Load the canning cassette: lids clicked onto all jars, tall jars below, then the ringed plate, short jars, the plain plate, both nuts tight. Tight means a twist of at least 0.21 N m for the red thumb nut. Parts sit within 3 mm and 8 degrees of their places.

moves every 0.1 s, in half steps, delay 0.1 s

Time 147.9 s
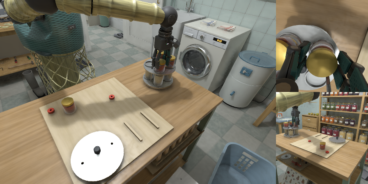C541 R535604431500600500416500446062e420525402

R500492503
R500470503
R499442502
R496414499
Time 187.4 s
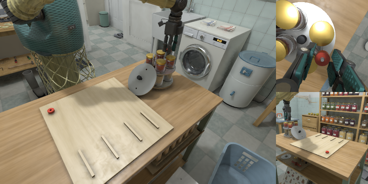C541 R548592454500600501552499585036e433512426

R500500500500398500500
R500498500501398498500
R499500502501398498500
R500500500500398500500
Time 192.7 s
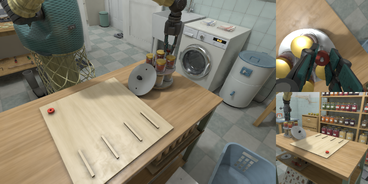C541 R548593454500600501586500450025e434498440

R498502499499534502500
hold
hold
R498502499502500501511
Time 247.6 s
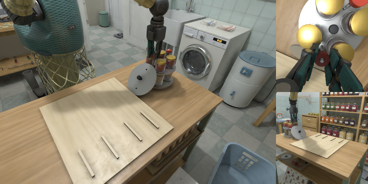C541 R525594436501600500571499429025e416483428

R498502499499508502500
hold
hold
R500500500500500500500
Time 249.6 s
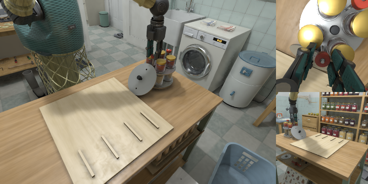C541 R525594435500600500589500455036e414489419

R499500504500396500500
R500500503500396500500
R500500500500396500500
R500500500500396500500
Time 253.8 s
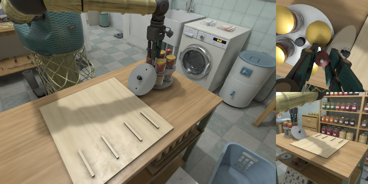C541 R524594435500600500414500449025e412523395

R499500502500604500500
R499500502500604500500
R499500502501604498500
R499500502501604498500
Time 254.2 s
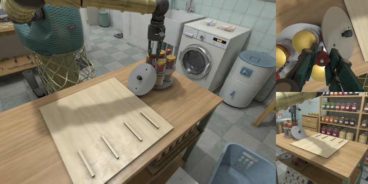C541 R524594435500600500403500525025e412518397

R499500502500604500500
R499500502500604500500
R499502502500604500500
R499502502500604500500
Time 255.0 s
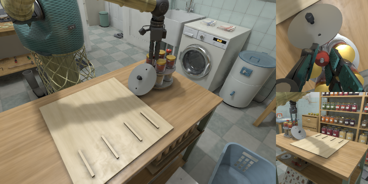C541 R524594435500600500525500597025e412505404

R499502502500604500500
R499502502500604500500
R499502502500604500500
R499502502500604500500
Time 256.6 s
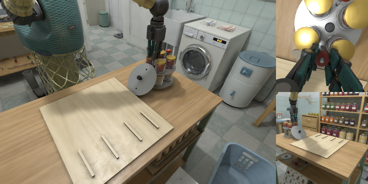C541 R525594435501600500565500424025e415486424

hold
R500500500500500500511
hold
hold
hold
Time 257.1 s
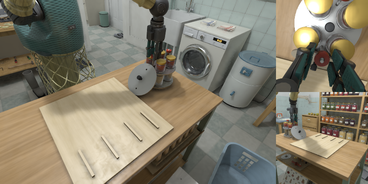C541 R525594435501600500565500424036e415486424

R500500500500498500500
R500500500500468500500
R499500502500426500500
R499502502500402500500
R500502500500396500500
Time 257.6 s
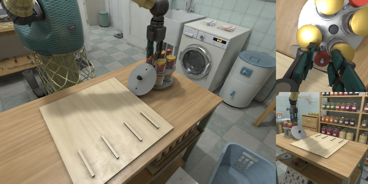C541 R524594435500600500588500452036e414490418

R500500500498396499500
R499500502498396499500
R499500502499396502500
R500500500499396502500
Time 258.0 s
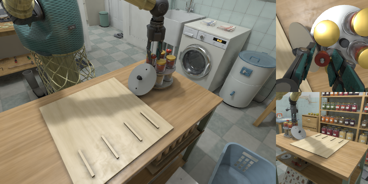C541 R524594435501600500596500528036e413498410

R502500501500396500500
R500500500500396500500e496530476
R500500500500396500500
R502500501500396500500
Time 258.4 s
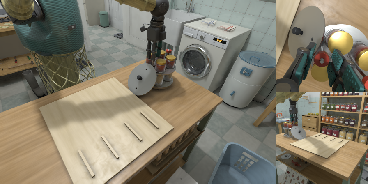C541 R524594435500600500548500588036e412505404

R500502503500396500500
R500500500500396500500
R500500500500396500500
R499498502500396500500
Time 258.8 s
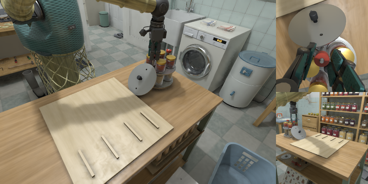C541 R524594435500600500471500596036e412512400

R499500502500396500500
R500500500500398500500
R500500500500398500500
R500500500498396499500
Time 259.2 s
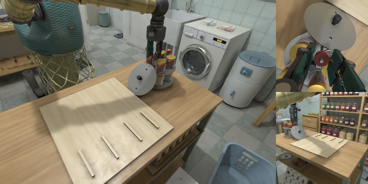C541 R524594435500600500412500548036e411518397

R500500503498396499500
R500500503499396502500
R500500500499396502500
R502500501500396500500
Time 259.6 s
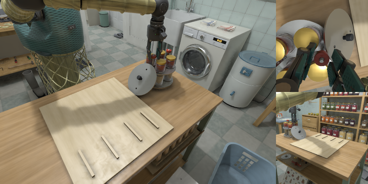C541 R524594436500600500404500471036e412523395

R500500500500396500500
R500498500500396500500
R500500500500410500500
R500500500498430499500
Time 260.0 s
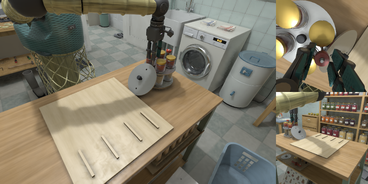C541 R524594435500600500452500413036e412528394

R500500500498458499500
R499500502500484500500
hold
R502500501500500500483
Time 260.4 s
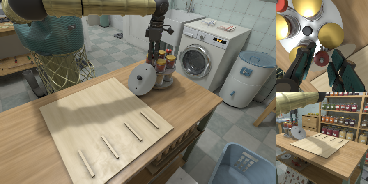C541 R524594435500600500476500403036e412528393

hold
hold
hold
R499500502500502500500
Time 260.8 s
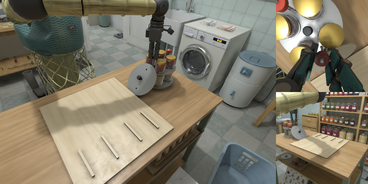C541 R524594435500600500476500403026e412528394

R499500502500532500500
R499500502500574500504
R499500502500596500500
R499500502502602501500
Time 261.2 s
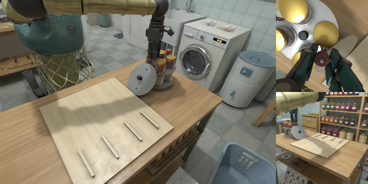C541 R524594435501600500436500423026e412526394

R499500502502604501500
R499500502500604500500
R499500502500604500500
R499500502500604500500
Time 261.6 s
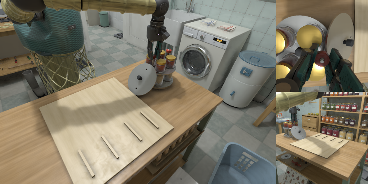C541 R524594435500600500400500491026e412521396

R499500502500604500500
R499500502501604498500
R499500502501604498500
R499500502500604500500
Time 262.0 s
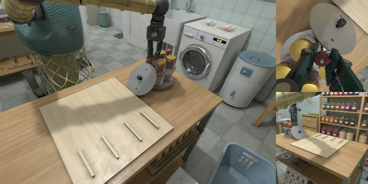C541 R524594435500600500424500564026e412516398

R499500502500604500500
R499500502500604500500
R499500502500604500500
R499502502500604500500
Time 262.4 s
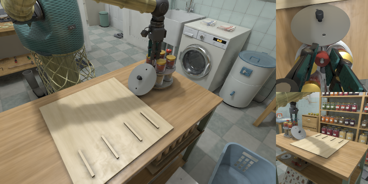C541 R524594435500600500492500600026e412510402

R499502502502604501500
R499502502502604501500
R499502502500604500500
R499502502500604500500
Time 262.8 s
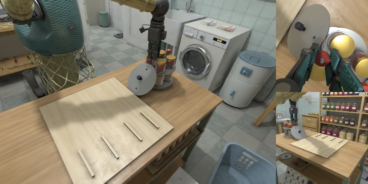C541 R524594435500600500564500576026e412503406

R499502502500606500500
R499502502500606500500
R499502502500604500500
R499502502500604500500e506462536
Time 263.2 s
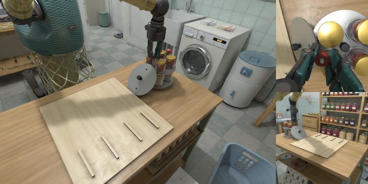C541 R525594435500600499599500511028e413496412

R500500503500486500500
hold
R500498500
R500498500500490500504
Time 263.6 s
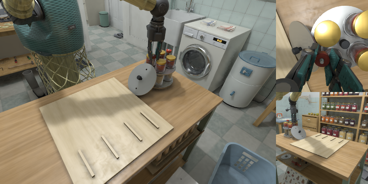C541 R525594435500600500599500516025e413497412

R500498500500498500500
R500498500500498500511
hold
hold
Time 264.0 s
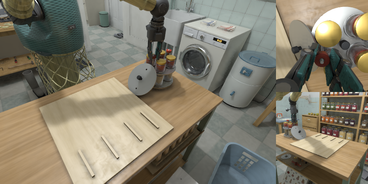C541 R525594435500600499599500517036e413497412

hold
R502500501500494500500
R500500500500458500500
R499500502500418500500
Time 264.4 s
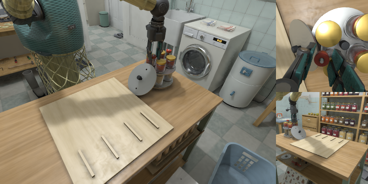C541 R525594436500600499595500530036e413498410

R500500500500400500500
R500500500500398500500
R500500500500398500500
R500500500499398502500
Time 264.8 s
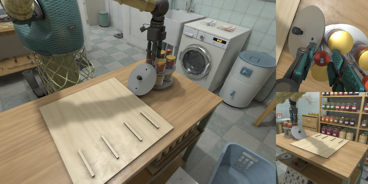C541 R525594435500600500548500588036e412505404

R500500503499398502500
R502500501500398500500
R500500500500398500500
R500500500500402500500
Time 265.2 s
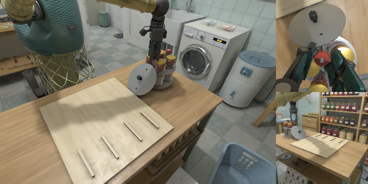C541 R525594435500600499473501596036e412512400

R499500502500418500500
R500500500500438500500
R500500500500466500500
hold
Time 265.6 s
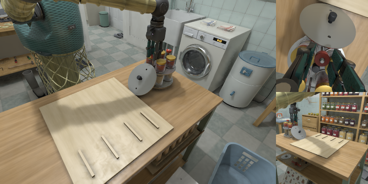C541 R525594435501600500432501574036e412516398

hold
R502478504500498500500
R505456507500492500500
R513444513499482502500
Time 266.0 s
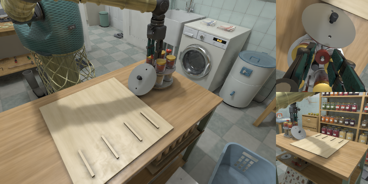C541 R525590436501600500430501572036e412514399

R520448520499472502500
R526460522500466500500
R527474520500466500500
R525484521500466500500
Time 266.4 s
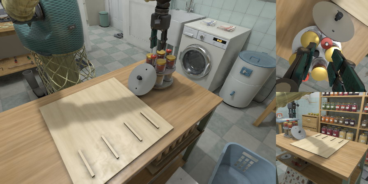C541 R530581440500600500415500553036e416513404

R526490522500464500500
R525494521500464500500
R525496521500464500500
R525498521498466499500
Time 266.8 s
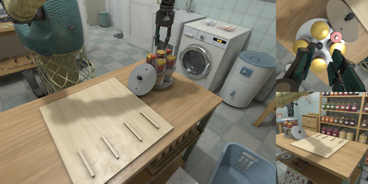C541 R536579444500600500404500528036e421515408

R526500522498466499500
R526502522500466500500
R525504521500464500500
R525506521500464500500
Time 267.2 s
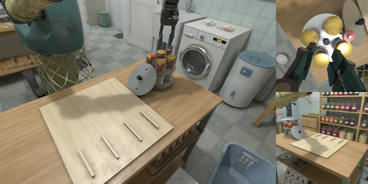C541 R541579449500600500400500502036e426518413

R526508522500466500500
R526514522498466499500
R523520522498468499500
R517526514500476500500
